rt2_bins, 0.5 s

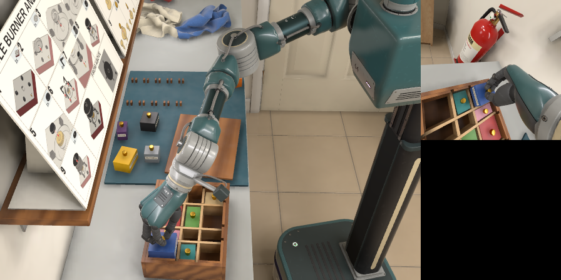R 633 241 110, 5 0 -100, 86 51 4, 4, tips 15 37 124, 24 54 125, 7 59 125, -10 40 61, -20 37 57. Base. Camera 647 893 1043, -13 -70 -70, -98 19 0

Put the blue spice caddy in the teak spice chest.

0 128 128 118 128 128 128 255 128 128 128 128 128 128 128 128 128 128 128 128 128 128 128 128 128 128
